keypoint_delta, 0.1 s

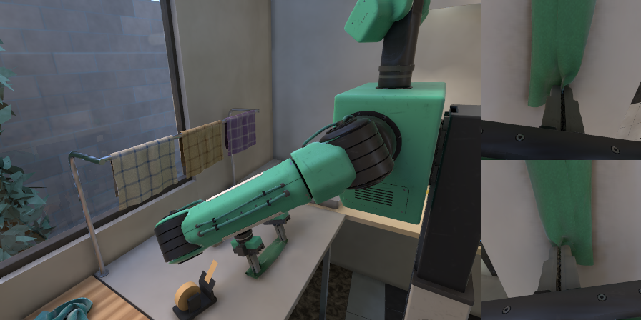R 143 702 950, 29 94 -20, -76 35 54, 2. L 20 702 775, 29 94 -20, 76 -35 -54, 2. Base. Camera 730, -2 34 94, 100 5 0

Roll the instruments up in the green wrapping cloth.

R491504507510493493518492488 L490505508510493492518492486 B500500500
